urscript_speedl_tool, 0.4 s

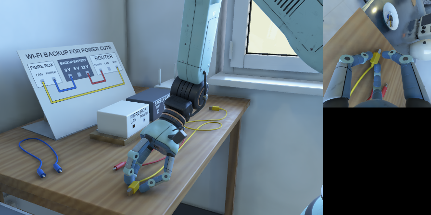R -57 344 568, -50 67 -55, -87 -37 34, 27, tips 0 -21 145, 19 11 146, -19 12 146. Base. Camera 1144, 0 29 96, 100 0 0

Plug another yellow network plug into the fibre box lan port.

speedl(in_tool([-0.002, -0.001, 0.003, 0.00, 0.00, 0.00]), a=5)
rq_move(255)
set_thumb([0.000, 0.040, -0.018])
set_index([-0.052, -0.030, -0.027])
set_middle([0.052, -0.030, -0.028])
set_base([0.000, 0.000, 0.000])
